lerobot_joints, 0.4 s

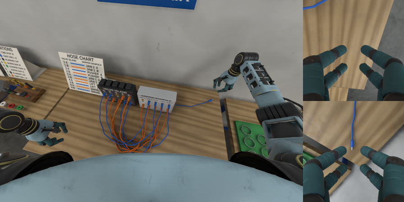R joints 47 45 -34 58 54 -92 -26, 540 -455 1034, 0 0 -100, 92 40 0, 22, tips 19 -19 131, 19 19 131, -19 20 131, -19 -20 131. L joints 17 128 -64 133 95 -36 9, 226 455 1061, 1 0 -100, -100 7 -1, 23, tips 19 20 131, 19 -19 131, -19 -19 131, -19 19 131. Torso joints 891. Base. Head 0 60. Camera 120 1 1575, 51 0 -86, 0 -100 0
{"right_j1.pos": 47.5, "right_j2.pos": 45.3, "right_j3.pos": -33.9, "right_j4.pos": 58.1, "right_j5.pos": 54.2, "right_j6.pos": -92.3, "right_j7.pos": -25.7, "right_grip.pos": 20, "right_thumb_x.pos": 18.7, "right_thumb_y.pos": -19.0, "right_thumb_z.pos": 131.0, "right_index_x.pos": 18.6, "right_index_y.pos": 19.4, "right_index_z.pos": 130.9, "right_middle_x.pos": -18.6, "right_middle_y.pos": 19.6, "right_middle_z.pos": 130.7, "right_ring_x.pos": -18.6, "right_ring_y.pos": -19.5, "right_ring_z.pos": 131.0, "left_j1.pos": 16.9, "left_j2.pos": 128.1, "left_j3.pos": -64.1, "left_j4.pos": 133.2, "left_j5.pos": 94.9, "left_j6.pos": -36.0, "left_j7.pos": 9.0, "left_grip.pos": 20, "left_thumb_x.pos": 18.8, "left_thumb_y.pos": 19.7, "left_thumb_z.pos": 131.1, "left_index_x.pos": 18.6, "left_index_y.pos": -19.3, "left_index_z.pos": 130.8, "left_middle_x.pos": -18.6, "left_middle_y.pos": -19.1, "left_middle_z.pos": 130.7, "left_ring_x.pos": -18.6, "left_ring_y.pos": 19.0, "left_ring_z.pos": 131.0, "t1.pos": 891.1, "forward.pos": 0.0, "left.pos": 0.0, "turn_left.pos": 0.0, "pan.pos": 0.1, "tilt.pos": 59.5}

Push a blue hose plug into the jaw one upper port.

{"right_j1.pos": 47.4, "right_j2.pos": 45.2, "right_j3.pos": -34.0, "right_j4.pos": 57.8, "right_j5.pos": 54.1, "right_j6.pos": -92.1, "right_j7.pos": -25.9, "right_grip.pos": 20, "right_thumb_x.pos": 18.8, "right_thumb_y.pos": -19.0, "right_thumb_z.pos": 130.7, "right_index_x.pos": 18.6, "right_index_y.pos": 20.3, "right_index_z.pos": 131.0, "right_middle_x.pos": -18.6, "right_middle_y.pos": 19.5, "right_middle_z.pos": 131.0, "right_ring_x.pos": -18.6, "right_ring_y.pos": -19.3, "right_ring_z.pos": 131.1, "left_j1.pos": 16.5, "left_j2.pos": 127.6, "left_j3.pos": -64.0, "left_j4.pos": 133.0, "left_j5.pos": 94.3, "left_j6.pos": -35.8, "left_j7.pos": 9.6, "left_grip.pos": 20, "left_thumb_x.pos": 18.8, "left_thumb_y.pos": 19.7, "left_thumb_z.pos": 131.0, "left_index_x.pos": 18.6, "left_index_y.pos": -19.3, "left_index_z.pos": 130.7, "left_middle_x.pos": -18.6, "left_middle_y.pos": -19.1, "left_middle_z.pos": 130.7, "left_ring_x.pos": -18.6, "left_ring_y.pos": 18.9, "left_ring_z.pos": 131.0, "t1.pos": 880.9, "forward.pos": 0.1, "left.pos": 0.1, "turn_left.pos": 0.0, "pan.pos": 0.1, "tilt.pos": 59.5}
